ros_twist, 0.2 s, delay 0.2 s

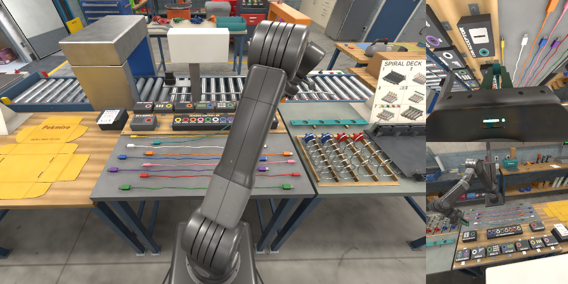R 585 -250 1008, -1 45 -89, -100 -2 0, 17. Base. Head 0 45. Camera -87 -1 1452, 71 0 -71, 0 -100 0

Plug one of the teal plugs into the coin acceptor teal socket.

twist: {linear: {x: 0.066, y: 0.020, z: -0.062}, angular: {x: 0.40, y: 0.01, z: -0.04}}
gripper: {position: 0.000}
cmd_vel: {linear: {x: 0.000, y: 0.000}, angular: {z: 0.00}}
head: {pan: 0.00, tilt: 0.00}
